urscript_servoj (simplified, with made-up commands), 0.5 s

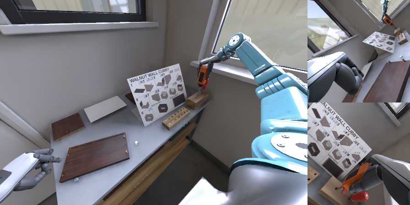R joints 71 80 -32 61 89 -79 -28, 487 -650 1021, 1 0 -100, 100 8 1, 37, tips 14 18 128, 21 69 129, 3 69 131. L joints 75 72 -84 136 13 -22 62, 466 131 938, 40 -40 -82, -58 58 -57, 0, tips 21 -44 80, 17 -48 125, 6 -43 74. Torso joints 235. Base. Head -35 39. Camera 168 -49 1300, 63 -45 -63, -58 -82 0
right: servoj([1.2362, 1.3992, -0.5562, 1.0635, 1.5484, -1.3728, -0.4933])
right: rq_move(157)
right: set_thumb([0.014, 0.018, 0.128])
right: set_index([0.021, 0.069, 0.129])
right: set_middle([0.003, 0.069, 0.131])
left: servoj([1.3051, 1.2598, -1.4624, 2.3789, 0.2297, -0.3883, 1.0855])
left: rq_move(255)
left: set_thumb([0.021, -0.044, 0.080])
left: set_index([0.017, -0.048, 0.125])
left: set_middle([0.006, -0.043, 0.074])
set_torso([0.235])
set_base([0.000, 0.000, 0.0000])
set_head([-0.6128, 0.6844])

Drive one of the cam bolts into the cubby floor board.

right: servoj([1.1932, 1.4567, -0.5336, 1.2473, 1.6363, -1.3872, -0.4356])
right: rq_move(197)
right: set_thumb([0.013, 0.036, 0.126])
right: set_index([0.021, 0.059, 0.127])
right: set_middle([0.004, 0.057, 0.127])
left: servoj([1.3037, 1.2612, -1.4619, 2.3791, 0.2280, -0.3869, 1.0865])
left: set_thumb([0.022, -0.044, 0.081])
left: set_middle([0.006, -0.043, 0.075])
